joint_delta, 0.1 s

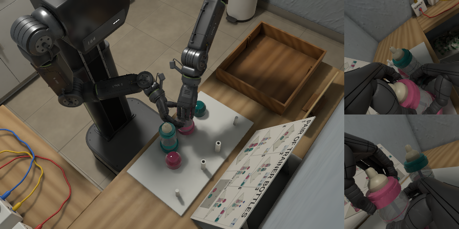R joints -4 2 -48 100 -71 -63 152, 461 6 85, 84 41 -34, 44 -90 0, 51, tips 13 7 105, 16 71 105, 3 71 105, -11 69 103, -23 66 91. L joints 99 28 -125 107 74 -23 21, 464 9 134, -1 1 -100, -39 92 1, 52, tips 12 -8 105, 17 -73 105, 2 -72 105, -11 -67 102, -23 -68 92. Torso joints 800. Base. Camera 863 -430 1074, -38 36 -85, 76 65 -6

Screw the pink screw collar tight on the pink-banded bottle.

R501500500496499502504485t502541488i500476496m501487498r501494499 L447514567436794448053485t501483499i500511500m501508499r500503500 T502 B500500500
